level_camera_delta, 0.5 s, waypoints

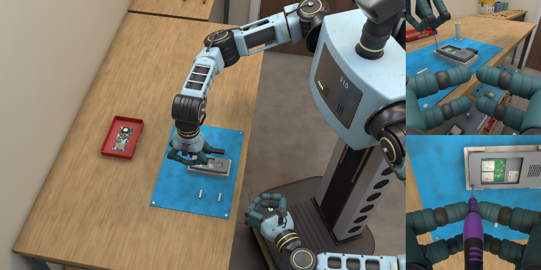R -37 1061 737, 0 100 -2, 98 -1 -20, 3, tips 18 -10 107, 19 9 107, -19 5 109, -19 -4 109. L 148 1059 615, -42 12 90, 91 0 42, 3, tips 19 10 109, 19 -10 109, -19 -10 109, -19 10 109. Base. Camera 1135, 0 79 62, 100 0 0

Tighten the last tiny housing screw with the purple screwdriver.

R490502504499563500497t499510493i509485486m500482484r500518483 L500500500500500500499t500500499i500500500m500500500r500499500 B500500500
